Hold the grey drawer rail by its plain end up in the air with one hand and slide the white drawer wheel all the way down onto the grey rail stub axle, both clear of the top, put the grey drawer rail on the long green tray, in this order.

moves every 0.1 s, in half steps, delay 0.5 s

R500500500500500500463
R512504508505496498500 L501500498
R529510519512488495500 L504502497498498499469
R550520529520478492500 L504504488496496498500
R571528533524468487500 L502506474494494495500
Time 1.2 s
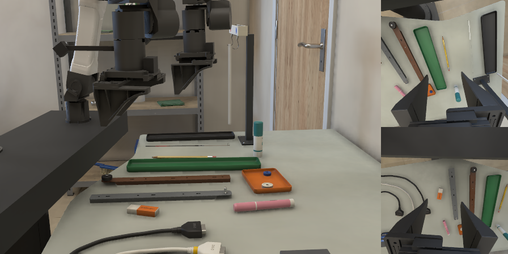C515 R457551458501600500512500599075 L487551536501600500513500599075

R588534535528458485500 L492516454493492496500
R598538537529452481500 L479524434491490500500
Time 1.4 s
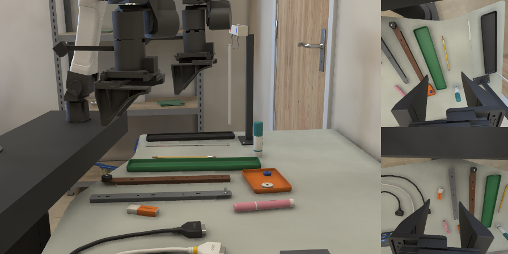C515 R457551458501600500512500599055 L487551536501600500513500599075

R606540539529448478500 L467534419489488504500
R607540540528446476500 L456544409491486509500
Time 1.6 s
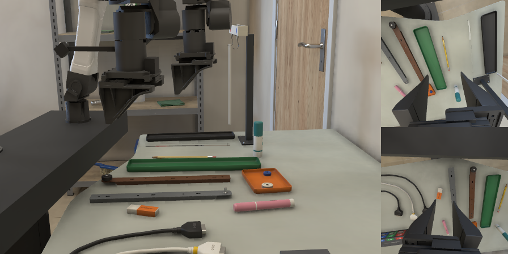C515 R458552458501600501510499599038 L487551536501600500513500599062

R607538540527444473500 L451548402491486509500
R608538538525444472500 L450550399493484510500
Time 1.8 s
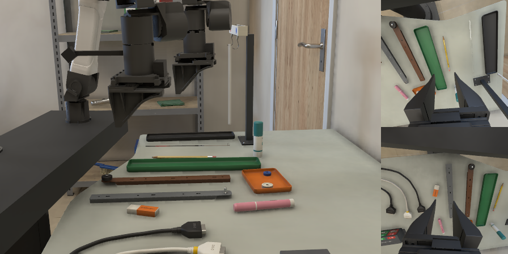C515 R463554460503600506505494600038 L487552535501600499513501599044

R606538537524444470500 L451552397493484510500
R607538536522446469500 L452552398495482511500
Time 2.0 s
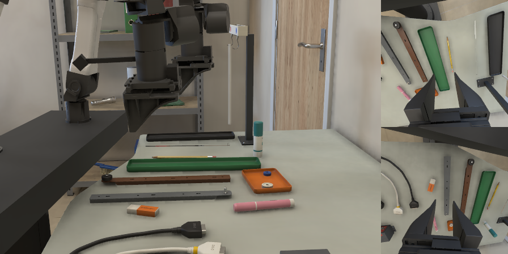C515 R469557462505599512495489599038 L485554530500600498512502599044

R606536535520446465500 L454550399495482511500
R606536533518448464500 L452550398496482512500
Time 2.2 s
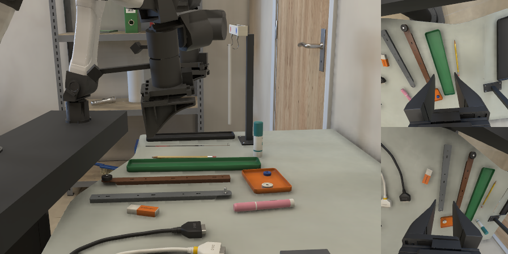C515 R477560464508598518484484597038 L481557524497600497511504599044

R606534530519448462500 L451550397498482513500
R607534531517450462500 L449550396501482512500
